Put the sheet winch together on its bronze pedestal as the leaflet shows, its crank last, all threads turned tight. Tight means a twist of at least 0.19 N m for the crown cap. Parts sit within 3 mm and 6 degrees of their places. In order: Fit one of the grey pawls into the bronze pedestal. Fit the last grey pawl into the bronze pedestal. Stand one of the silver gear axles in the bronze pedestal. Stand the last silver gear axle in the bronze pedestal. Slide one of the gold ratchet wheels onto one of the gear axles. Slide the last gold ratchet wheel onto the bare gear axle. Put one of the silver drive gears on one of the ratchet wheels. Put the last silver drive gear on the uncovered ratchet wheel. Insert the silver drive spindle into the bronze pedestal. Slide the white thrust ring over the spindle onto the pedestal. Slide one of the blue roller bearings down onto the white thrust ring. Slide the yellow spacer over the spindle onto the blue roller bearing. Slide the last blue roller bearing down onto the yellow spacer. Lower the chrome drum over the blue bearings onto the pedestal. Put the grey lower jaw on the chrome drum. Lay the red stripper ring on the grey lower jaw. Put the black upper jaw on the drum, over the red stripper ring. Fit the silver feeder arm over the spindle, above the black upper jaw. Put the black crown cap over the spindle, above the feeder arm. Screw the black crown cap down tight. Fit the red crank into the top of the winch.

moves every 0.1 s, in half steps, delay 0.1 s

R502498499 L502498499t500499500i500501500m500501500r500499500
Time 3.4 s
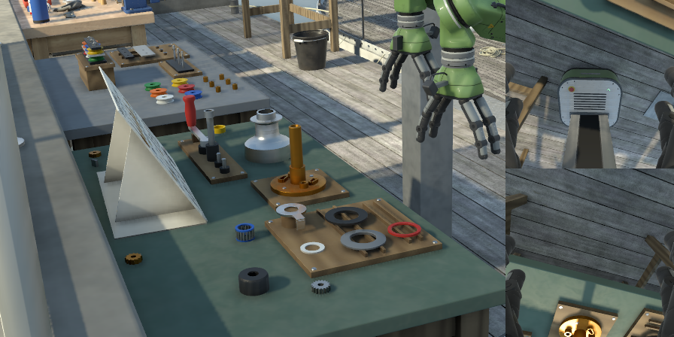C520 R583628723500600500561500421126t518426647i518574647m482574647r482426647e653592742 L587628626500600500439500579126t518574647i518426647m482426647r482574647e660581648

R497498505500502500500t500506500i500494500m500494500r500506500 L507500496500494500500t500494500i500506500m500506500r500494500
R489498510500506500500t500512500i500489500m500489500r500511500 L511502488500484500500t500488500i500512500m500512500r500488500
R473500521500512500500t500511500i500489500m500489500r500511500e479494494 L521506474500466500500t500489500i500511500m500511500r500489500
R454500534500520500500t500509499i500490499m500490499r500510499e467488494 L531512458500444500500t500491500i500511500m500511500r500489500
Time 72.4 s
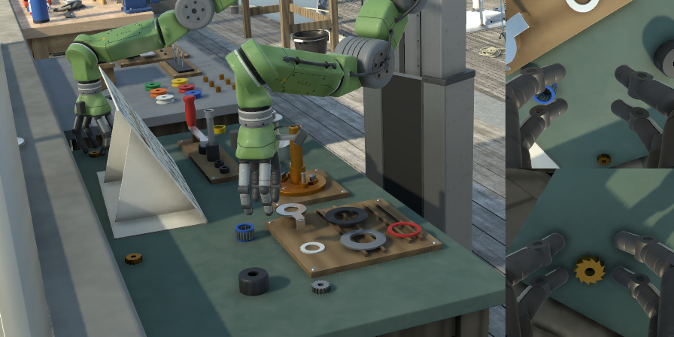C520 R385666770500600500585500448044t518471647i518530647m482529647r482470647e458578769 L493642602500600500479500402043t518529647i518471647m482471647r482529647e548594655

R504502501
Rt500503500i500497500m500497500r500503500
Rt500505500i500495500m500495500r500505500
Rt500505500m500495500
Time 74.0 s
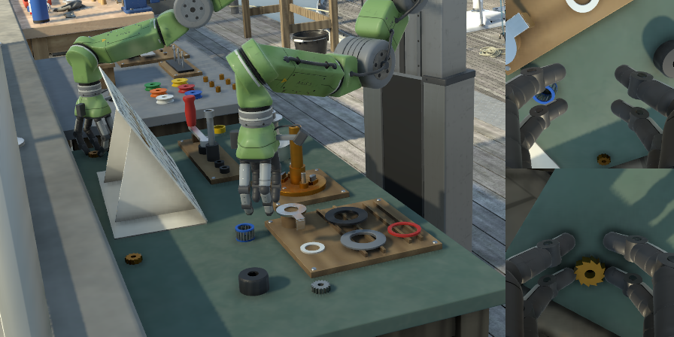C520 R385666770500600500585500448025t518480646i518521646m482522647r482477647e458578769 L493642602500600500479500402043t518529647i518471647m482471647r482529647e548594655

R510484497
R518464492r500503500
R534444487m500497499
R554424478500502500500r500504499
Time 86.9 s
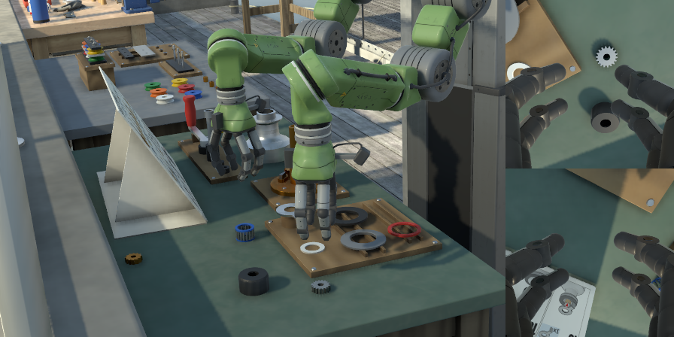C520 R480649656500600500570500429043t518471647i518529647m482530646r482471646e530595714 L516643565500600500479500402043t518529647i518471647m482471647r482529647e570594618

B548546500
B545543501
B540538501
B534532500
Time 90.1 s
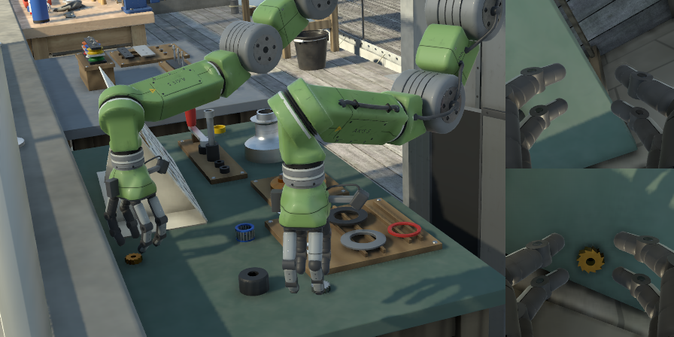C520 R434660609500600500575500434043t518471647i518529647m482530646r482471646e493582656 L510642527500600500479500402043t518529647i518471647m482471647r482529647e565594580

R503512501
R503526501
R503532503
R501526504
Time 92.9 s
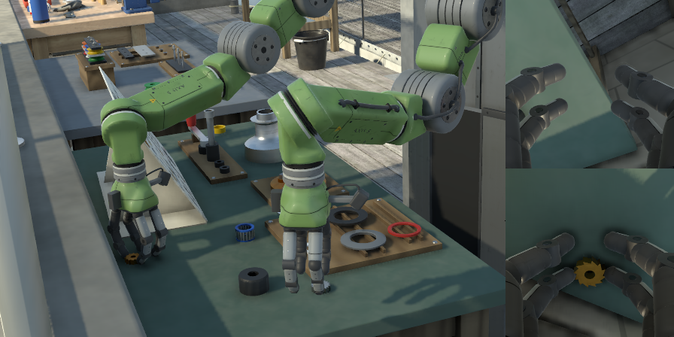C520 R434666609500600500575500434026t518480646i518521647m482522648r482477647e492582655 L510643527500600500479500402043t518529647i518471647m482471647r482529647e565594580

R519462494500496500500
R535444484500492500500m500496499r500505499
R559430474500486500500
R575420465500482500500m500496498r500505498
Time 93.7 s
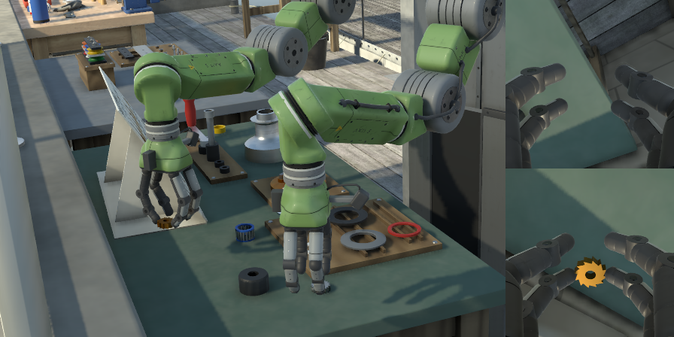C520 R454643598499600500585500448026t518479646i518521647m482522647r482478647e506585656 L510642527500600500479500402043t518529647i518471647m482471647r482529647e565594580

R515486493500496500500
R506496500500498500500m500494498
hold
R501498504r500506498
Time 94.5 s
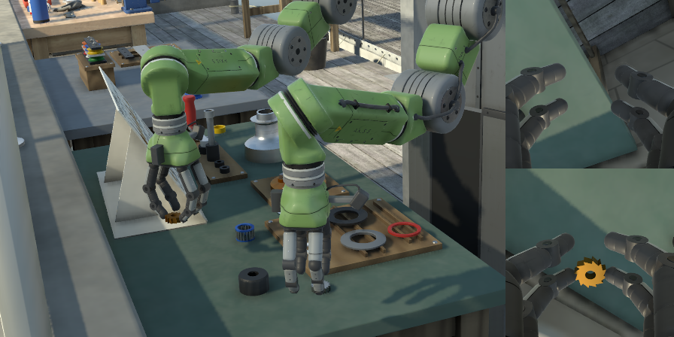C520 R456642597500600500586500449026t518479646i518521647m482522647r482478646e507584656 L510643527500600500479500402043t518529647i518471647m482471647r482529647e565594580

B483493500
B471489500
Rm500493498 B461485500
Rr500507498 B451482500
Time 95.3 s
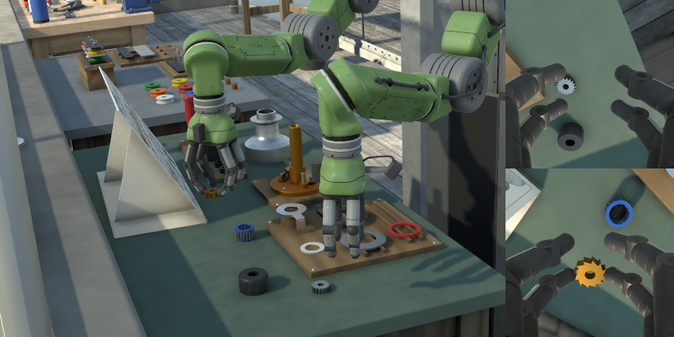C520 R476642630500600500586500449026t518479646i518521647m482522647r482478647e527584688 L530642560500600500479500402043t518529647i518471647m482471647r482529647e584594613

Rr500508498 B440478500
B445479500
B451482500
B460484499
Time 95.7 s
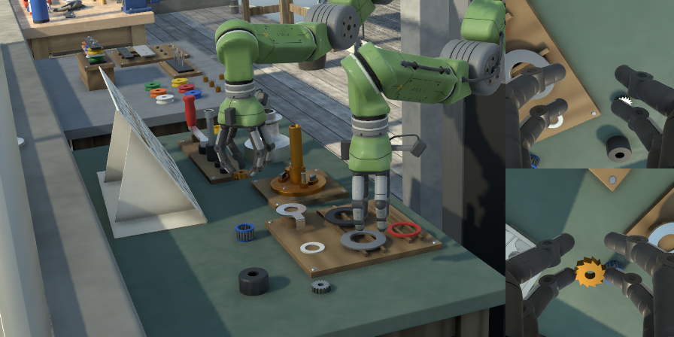C520 R489642652500600500586500449026t518479646i518521647m482522647r482478647e539584709 L543642581500600500479500402043t518529647i518471647m482471647r482529647e597594634

Rm500492498 B470489499
Rr500508497 B481493500
Rr500509497
hold
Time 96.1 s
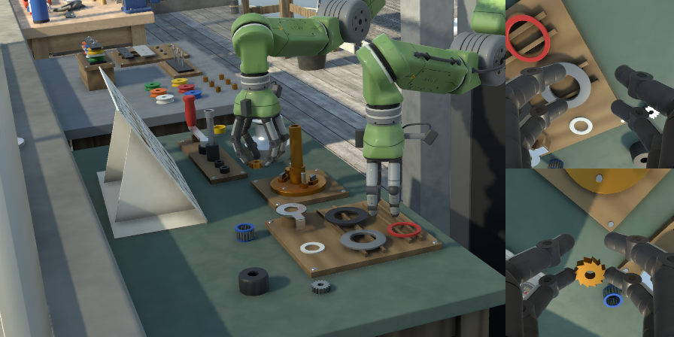C520 R494642660500600500586500449026t518479646i518521647m482522647r482479647e544584718 L548642590500600500479500402043t518529647i518471647m482471647r482529647e602594642

Rm500491498
hold
hold
hold
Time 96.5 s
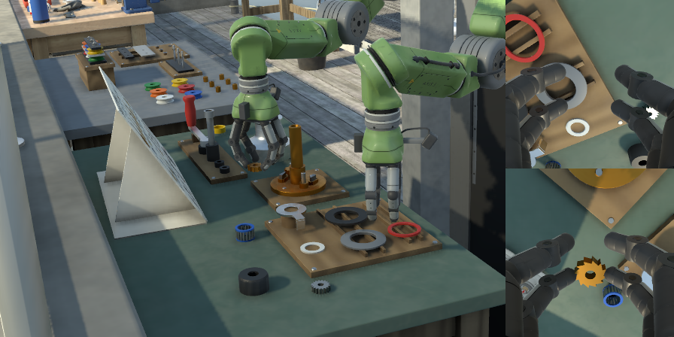C520 R493642658500600500586500449026t518479646i518521647m482522647r482479647e544584717 L547643588500600501479501402043t518529647i518471647m482471647r482529647e602594642

hold
hold
Rm500490497
hold
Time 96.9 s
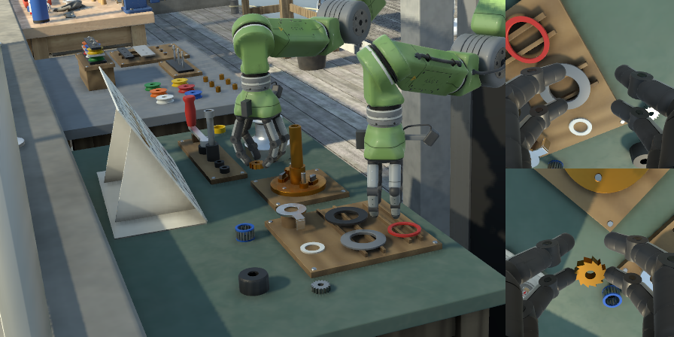C520 R493642659500600500586500449026t518479646i518521647m482522647r482479647e544584718 L548642589500600500479500402043t518529647i518471647m482471647r482529647e602594642

hold
hold
hold
R507490502500490500500m500490496
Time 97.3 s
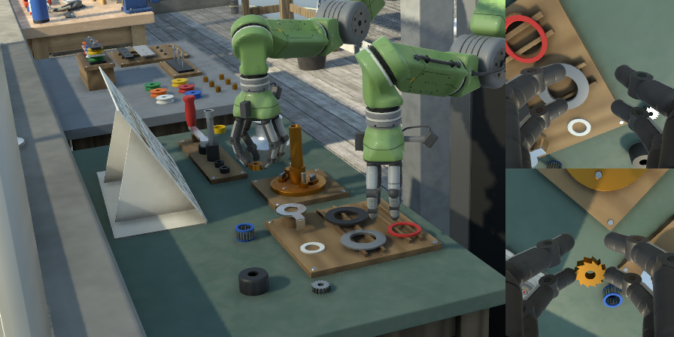C520 R493642659500600500586500449026t518479646i518521647m482522647r482479647e544584718 L548643589500600500479500402043t518529647i518471647m482471647r482529647e602594642

R510484497500476500500
R515472493500456500500r500509497
R520464489500434500500m500490497r500510498
R527462485500414500500
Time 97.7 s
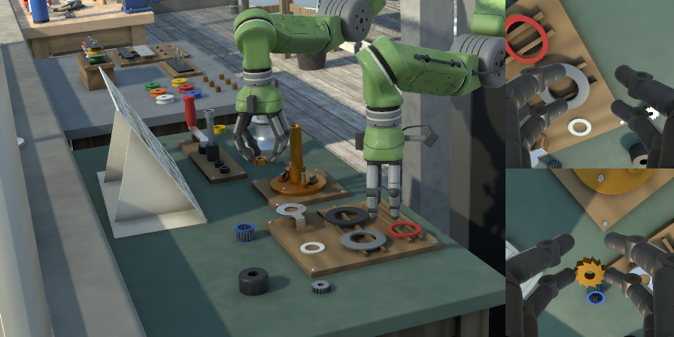C520 R496637658500600500597500477026t518479646i518521647m482521646r482478647e545582717 L548643589500600500479500402043t518529647i518471647m482471647r482529647e602594642

R533472485500400500500
R534484487500392500500r500511497
R530492490500390500500
R530496494500388500500
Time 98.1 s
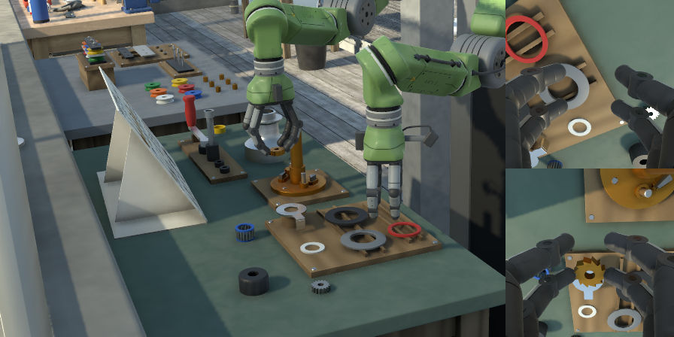C520 R502633654500600500587500549026t518479646i518521647m482521646r482478647e548579716 L548643589500600500479500402043t518529647i518471647m482471647r482529647e602594642

R528498497500388500500
R526500502500390500500r500511496
R524498509500390500500
R521496514500390500500
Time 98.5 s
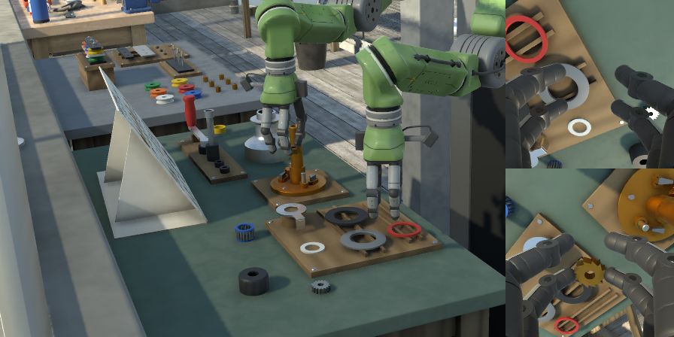C520 R507633654500600500525500597026t518479646i518521647m482521646r482478647e551578718 L548643589500600500479500402043t518529647i518471647m482471647r482529647e602594642

R521498518500390500500r500511496
R518502524500388500500
R516506529502388499500e513486521 Le496498499
R512516532502390499500e512490523
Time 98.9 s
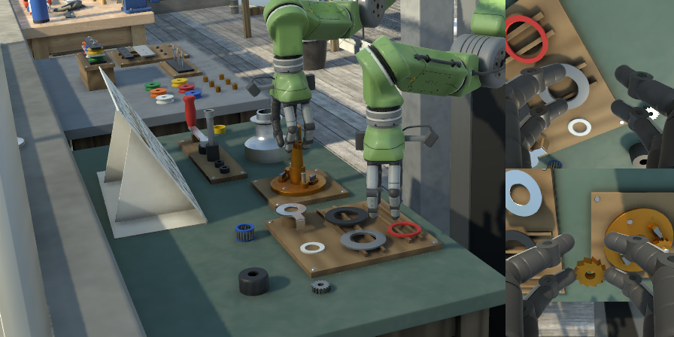C520 R511634658500600500448500585026t518479646i518521647m482521646r482479646e555576722 L548643589500600500479500402043t518529647i518471647m482471647r482529647e602594642

R513528534500392500500e513498527 Le497496499
R512544536499398498500
R509554535500408500500m500489498
R507554527500430500500
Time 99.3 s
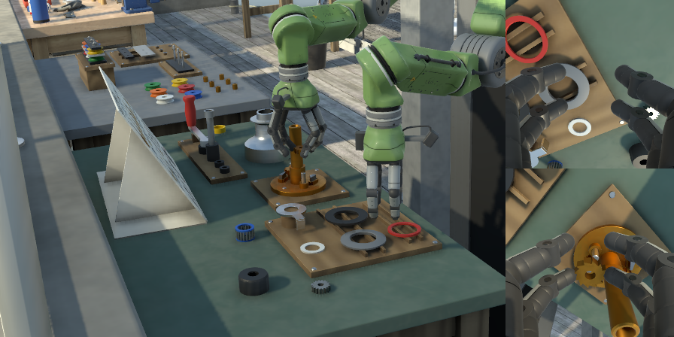C520 R513642665500600500404500529026t518479646i518521647m482522647r482479646e558577728 L548642589500600500479500402043t518529647i518471647m482471647r482529647e602594642

R506548519500450500500r500511497
R504534511500472500500m500489497
R502520506m500489496
R501508502
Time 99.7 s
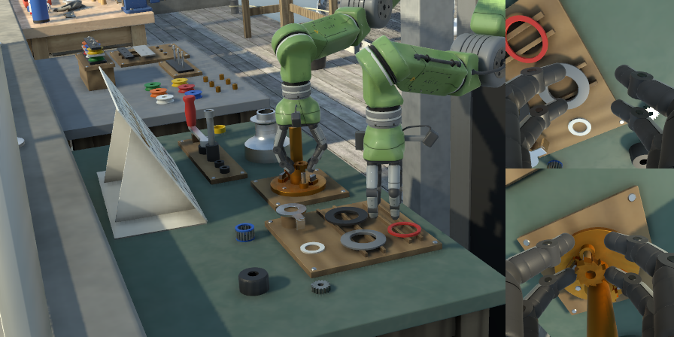C520 R514650667500600500400500505026t518479646i518521647m482522647r482479646e559579730 L548643589500600500479500402043t518529647i518471647m482471647r482529647e602594642

hold
Rm500489496
hold
hold
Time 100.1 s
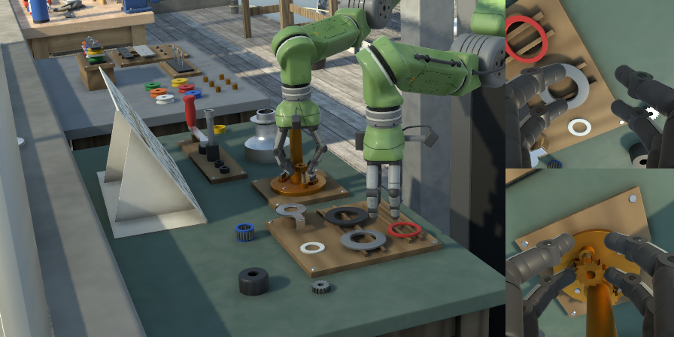C520 R514650667500600500400500505026t518479646i518521647m482521647r482479647e559579730 L548643589500600500479500402043t518529647i518471647m482471647r482529647e602594642

R503500503
R505502503
R508502504r500512497
R506502504
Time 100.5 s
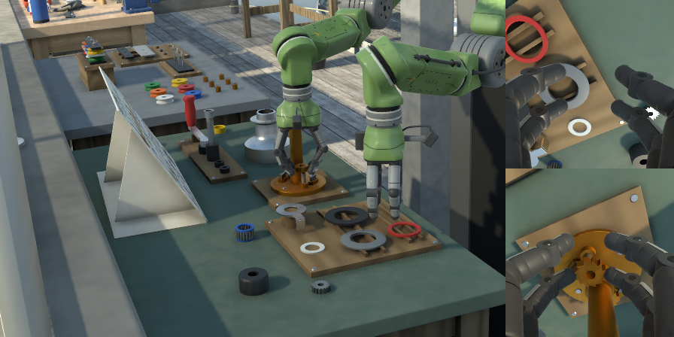C520 R515651667500600500400500505026t518479646i518521647m482521647r482479647e559580730 L548643589500600500479500402043t518529647i518471647m482471647r482529647e602594642

R503504503
R501504502m500488496r500512496
R501508502
R501512502
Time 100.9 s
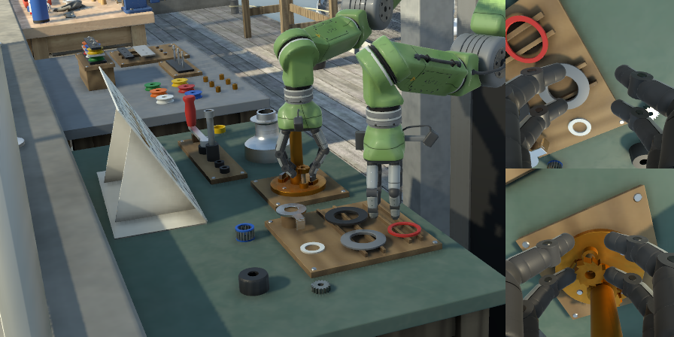C520 R515652668500600500400500505026t518479646i518521647m482521647r482479647e559580730 L548643589500600500479500402043t518529647i518471647m482471647r482529647e602594642

R503518501
R503522501
R501520504
R501514502
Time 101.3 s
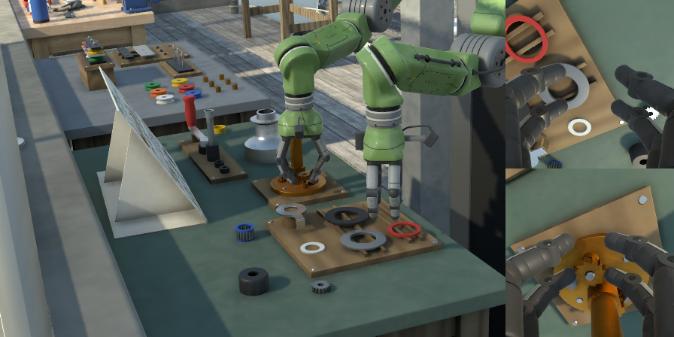C520 R515657668500600500400500506026t518479646i518521647m482521647r482479647e559582730 L548643589500600500479500402043t518529647i518471647m482471647r482529647e602594642

R501508502
hold
hold
hold
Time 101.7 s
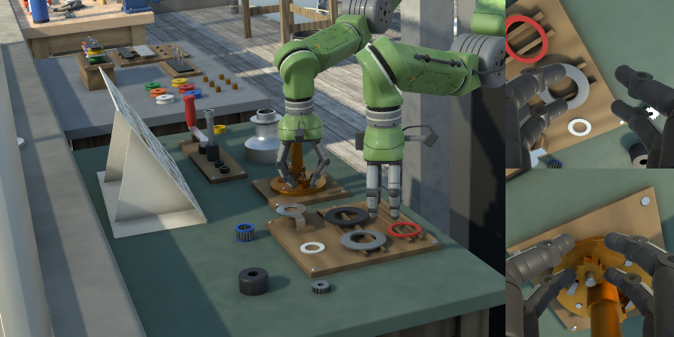C520 R515658668500600500400500505026t518479646i518521647m482521647r482479647e559582730 L548643589500600500479500402043t518529647i518471647m482471647r482529647e602594642

Rt500494500i500506500m500494496r500506496
Rt500492500i500508500m500497496r500503496
Rm500498497r500502497
Rm500499498r500501498
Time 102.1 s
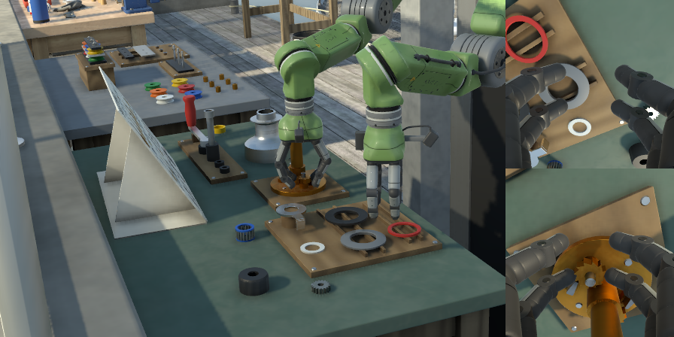C520 R515658668500600500400500505039t518472646i518527647m482522644r482478645e559582730 L548643589500600500479500402043t518529647i518471647m482471647r482529647e602594642

Rm500500499r500500499
Rm500501500r500499500
Rm500502501r500498501
Rm500503502r500497502
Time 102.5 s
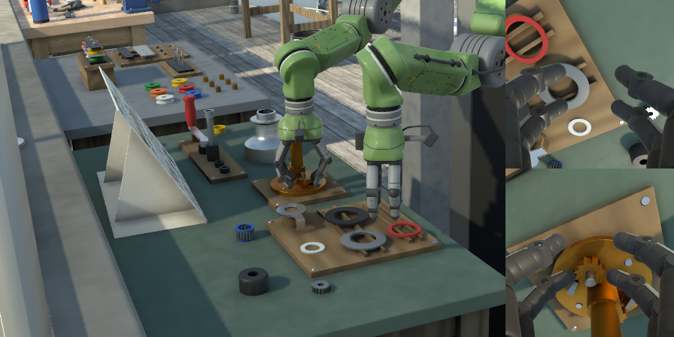C520 R515658668500600500400500505041t518472646i518529647m482525645r482476645e559582730 L548643589500600500479500402043t518529647i518471647m482471647r482529647e602594642

Rm500504502r500496502
Rm500504502r500496502
Rr500497501
R501492502500502500500
R498480501500510500500
R492464496500524500500
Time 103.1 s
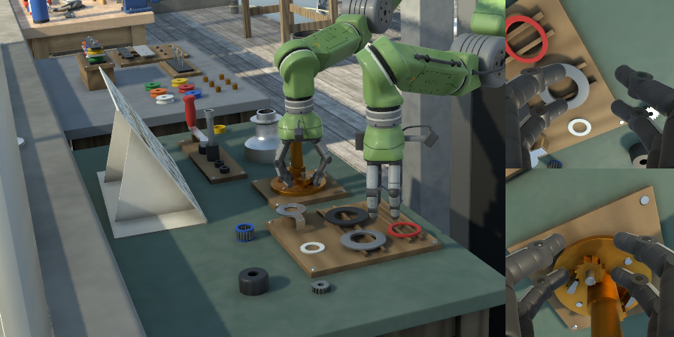C520 R515656668500600500400500508041t518472646i518529647m482528647r482472647e559582730 L548643589500600500479500402043t518529647i518471647m482471647r482529647e602594642

R483454493500542500500
R470448499500558500500
R453448509500572500500
R438452522500576500500t500499500i500501500m500501500r500499500
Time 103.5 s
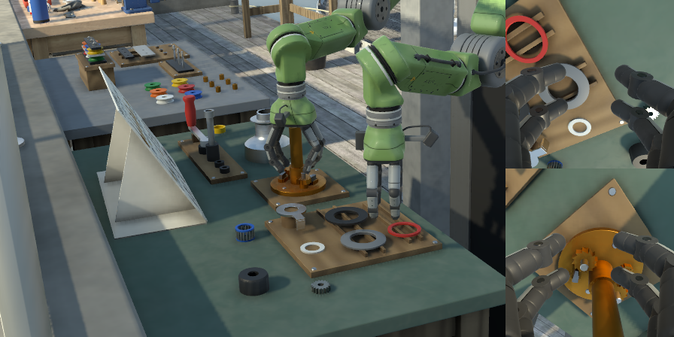C520 R509646667500600500411500546041t518472646i518529647m482528647r482472647e556579728 L548643589500600500479500402043t518529647i518471647m482471647r482529647e602594642

R430458538500576500500
R430464557500572500500
R435470578500566500500
R442474599501560502500
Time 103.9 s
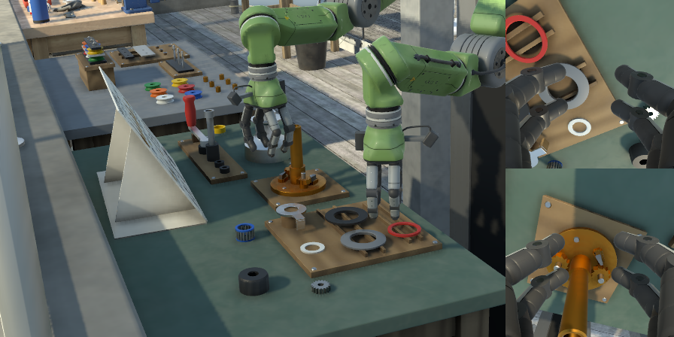C520 R494639678501600499446501584043t518471646i518529647m482529647r482471647e551577731 L547643589500600500479500402043t518529647i518471647m482471647r482529647e602594642

R453478612501552502500
R461482620502546499500
R469486624502540499500
R471490625503534501500
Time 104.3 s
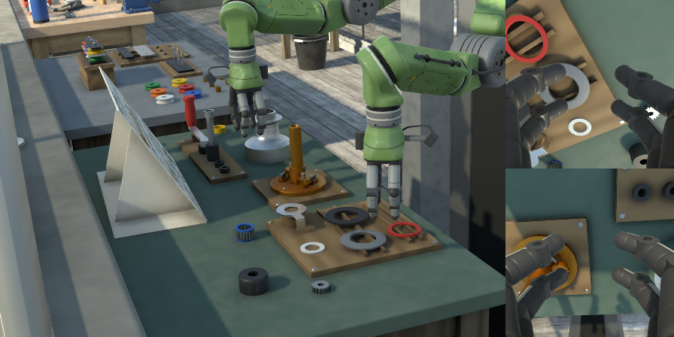C520 R485635702500600499479501598043t518471646i518529647m482529647r482471647e553578741 L548642589500600500479500402043t518529647i518471647m482471647r482529647e602594642

R477494628503530501500
R481500628502526499500
R487506628502522499500e511494534 Le497500499
R489510628502520499500
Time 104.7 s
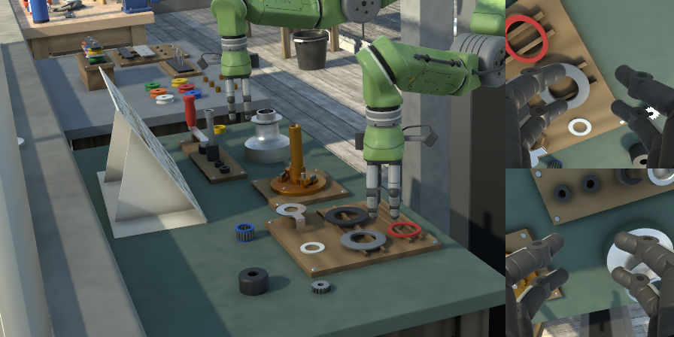C520 R481635729500600499499501600043t518471646i518529647m482529647r482471647e556578749 L548643589500600500479500402043t518529647i518471647m482471647r482529647e602594642

R494514628502516499500
R497516627503514501500
R499520626503510501500
R504526627502508499500
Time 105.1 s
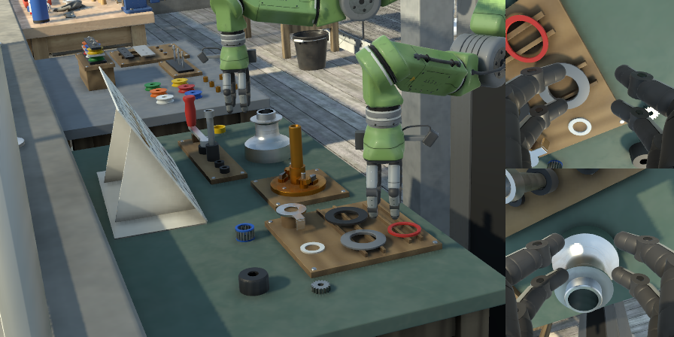C520 R480638755500600499511501599043t518471646i518529647m482529647r482471647e558578755 L548642589500600500479500402043t518529647i518471647m482471647r482529647e602594642

R505530625502506499500
R507534624503506501500
R511538623503506501500
R516546619502504499500
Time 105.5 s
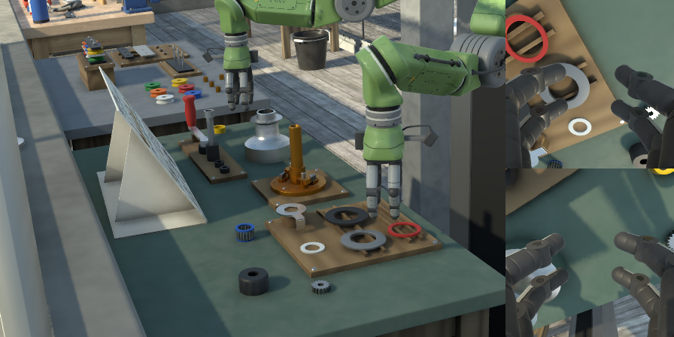C520 R482645781500600499517501599043t518471646i518529647m482529647r482471647e556580761 L547642589500600500479500402043t518529647i518471647m482471647r482529647e602594642

R520552613502502499500
R523554602503502501500
R522552587
R518544568
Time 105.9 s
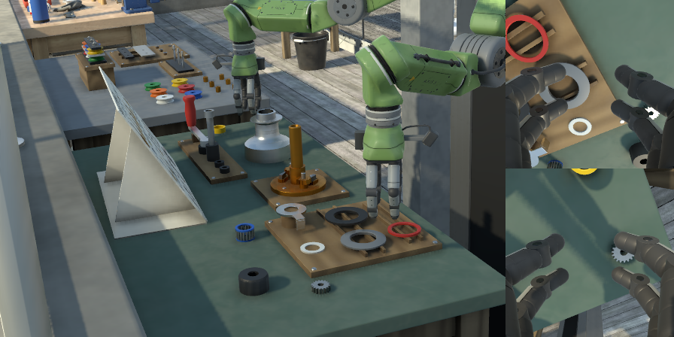C520 R486656802500600499519501598043t518471646i518529647m482529647r482471647e554583767 L547642589500600500479500402043t518529647i518471647m482471647r482529647e602594642

R513532546
R508520525
R505508509
hold
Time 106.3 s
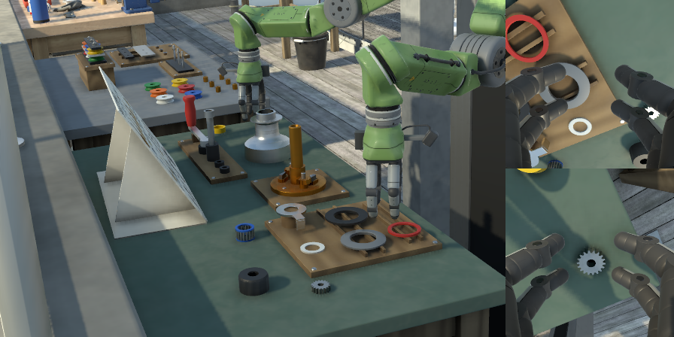C520 R488661809500600500518500598043t518471646i518529647m482529647r482471647e553584770 L547642589500600500479500402043t518529647i518471647m482471647r482529647e602594642

hold
hold
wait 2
R502498499
hold
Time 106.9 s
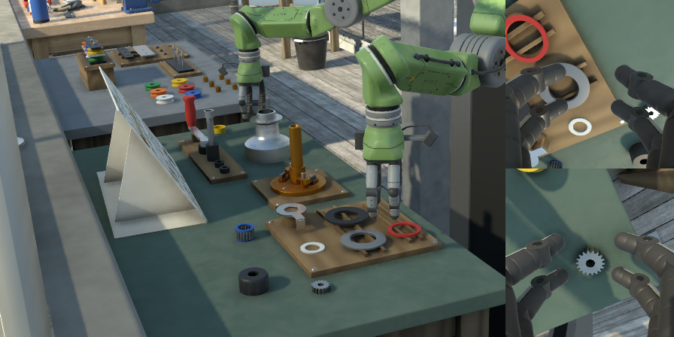C520 R488661809500600500518500598043t518471646i518529647m482529647r482471647e553584769 L547642589500600500479500402043t518529647i518471647m482471647r482529647e602594642

hold
R503512501500502500500
R503526501
R503530501
R503524501
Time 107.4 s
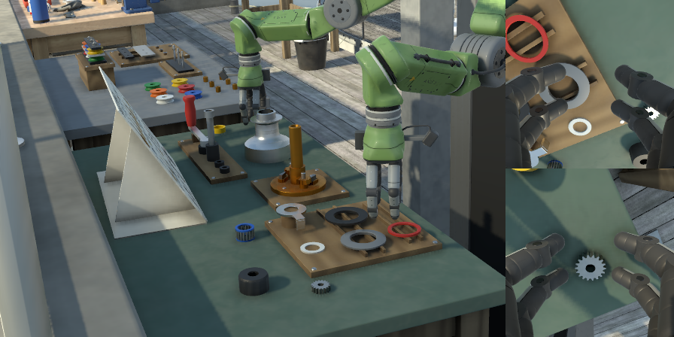C520 R488665809500600500519500598043t518471646i518529647m482529647r482471647e552586770 L547642589500600500479500402043t518529647i518471647m482471647r482529647e602594642

R502514499
hold
hold
Rt500502500i500497500m500497500r500503500
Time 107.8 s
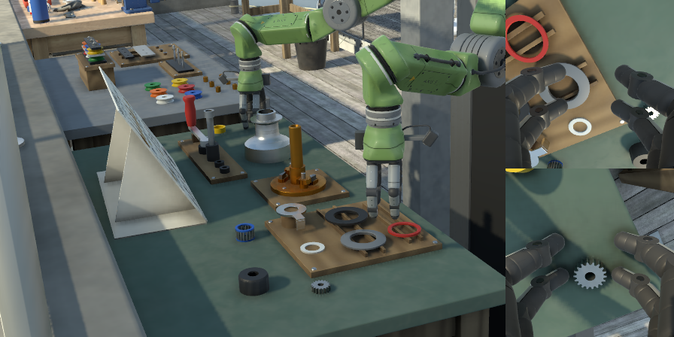C520 R488667809500600500519500598043t518471646i518529647m482529647r482471647e552586770 L548642589500600500479500402043t518529647i518471647m482471647r482529647e602594642

Rt500505500i500495500m500495500r500505500
Ri500495500
Rt500504500i500495500m500495500r500505500
Rt500501500i500498500m500498500r500502500
Rt500505499i500493498m500492498r500507498
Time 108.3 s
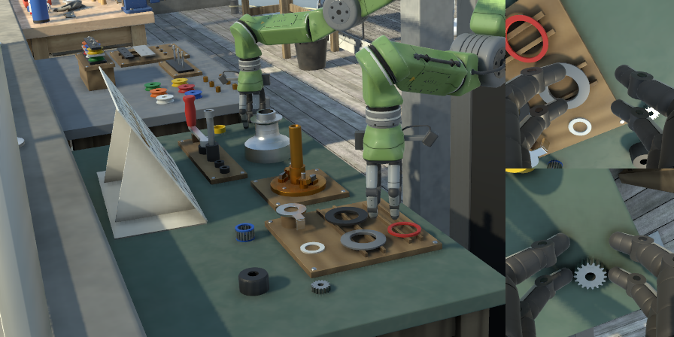C520 R488667809500600500519500598032t518476646i518524647m482524647r482476646e552586770 L547642589500600500479500402043t518529647i518471647m482471647r482529647e602594642

Rt500508497i500488496m500487496r500512496
Rt500509497i500487496m500486496r500513496
hold
Rt500502500i500496499
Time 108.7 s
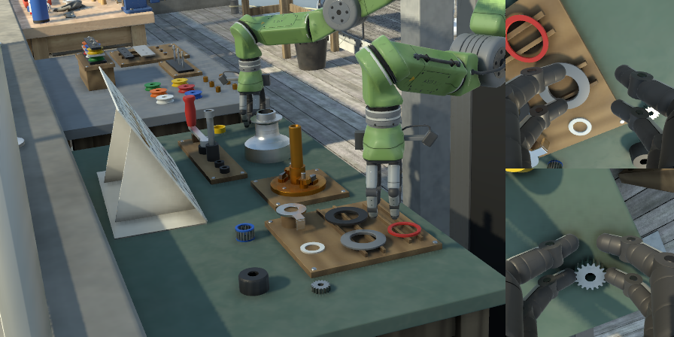C520 R488667809500600500519500598010t518485643i518511643m482521646r482479646e552586770 L547642589500600500479500402043t518529647i518471647m482471647r482529647e602594642

Rt500493503i500510504m500500501r500500501
Rt500493503
Rm500500501r500500501
Rr500501501
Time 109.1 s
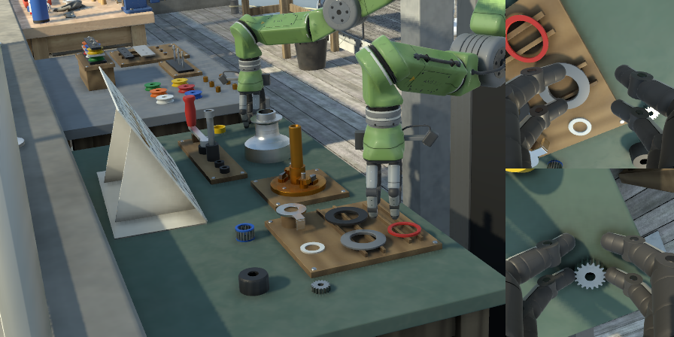C520 R488667809500600500519500598025t518479646i518520646m482522647r482477647e552586770 L548642589500600500479500402043t518529647i518471647m482471647r482529647e602594642

R502496499
R501488497r500502500
R497474484500504500500m500498500r500502500
R489460466500508500500
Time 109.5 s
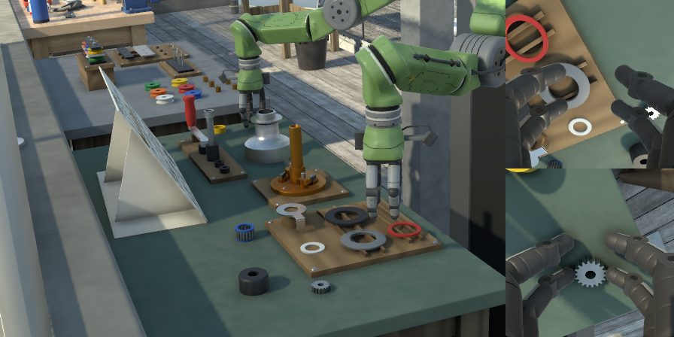C520 R487664808500600500520500598026t518479646i518521647m482522647r482478647e552586769 L547642589500600500479500402043t518529647i518471647m482471647r482529647e602594642

R481444441500514500500
R473436418500520500500
R467430399500524500500r500500499
R465428387498528501500
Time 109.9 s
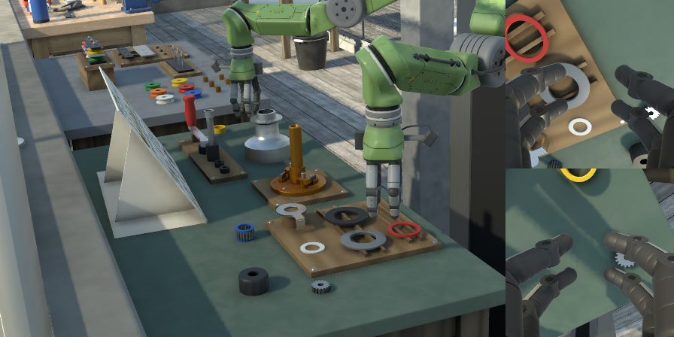C520 R482652792500600501533499594026t518479646i518521647m482521647r482479647e553583764 L547642589500600500479500402043t518529647i518471647m482471647r482529647e602594642

R470428382498528501500
R476430382498528501500r500499500
R483430384498530501500e489474472 Le499500498
R490434385497530499500
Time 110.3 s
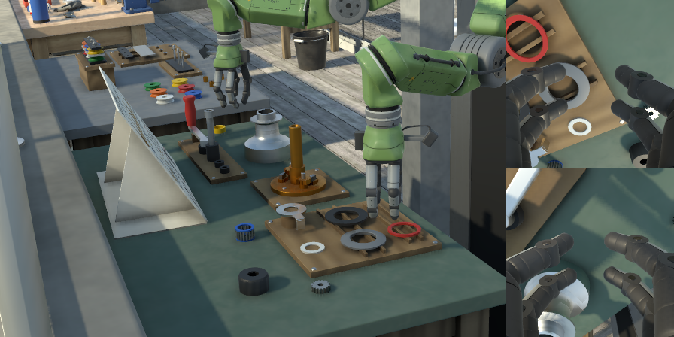C520 R476637767499600501552500586026t518479646i518521647m482521647r482479646e553579758 L547642589500600500479500402043t518529647i518471647m482471647r482529647e602594642

R501444386497530499500
R510456389498528501500
R521472390498528501500
R530484391497528499500
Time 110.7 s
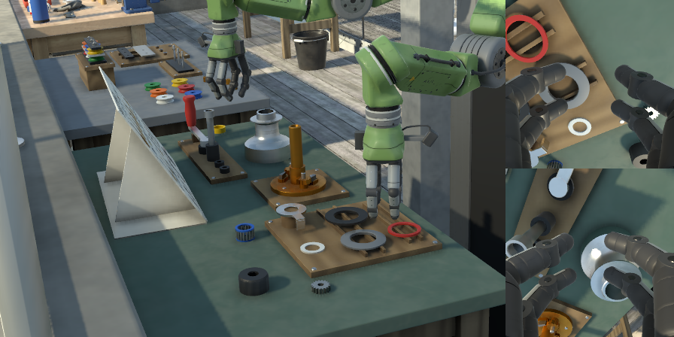C520 R476628744499600500568500573026t518479646i518521647m482521647r482479646e553577752 L547642589500600500479500402043t518529647i518471647m482471647r482529647e602594642

R539498395499528498500
R548506396497530499500
R557520399498530501500
R566532400498528501500
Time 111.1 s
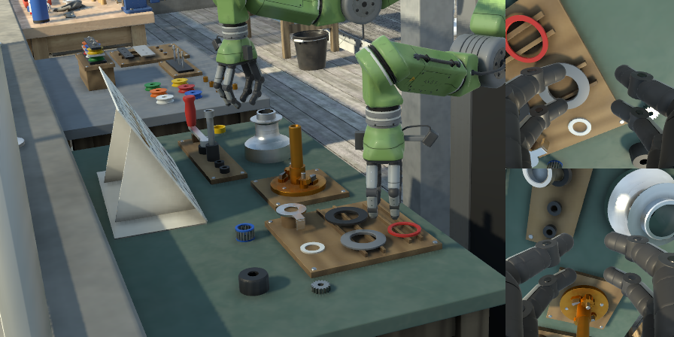C520 R485629722500600500582500557026t518479646i518521647m482521647r482479646e557580748 L547642589500600500479500402043t518529647i518471647m482471647r482529647e602594642

R573546402497528499500
R576554406497528499500
R573560415499526498500
R564560426498522501500
